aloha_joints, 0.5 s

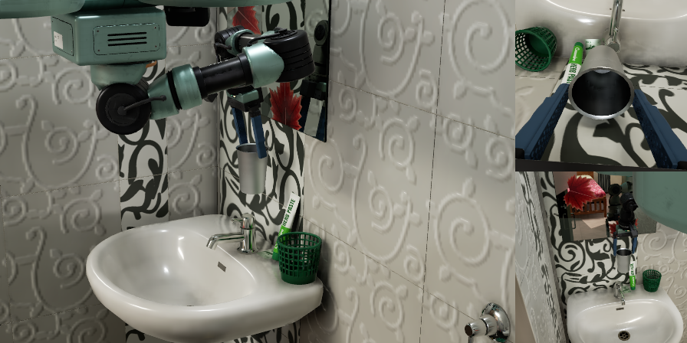R joints 26 105 -89 115 -88 85 -90, 423 202 1119, 21 1 -98, 0 100 1, 74. Torso joints 676. Camera -441 -1406 1633, 46 84 -30, 88 -48 1
[0.448, 1.835, -1.545, 1.999, -1.534, 1.475, -1.577, 0.93, 0.676]

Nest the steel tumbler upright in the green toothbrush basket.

[0.834, 1.804, -1.516, 2.123, -1.546, 1.438, -1.833, 0.72, 0.676]
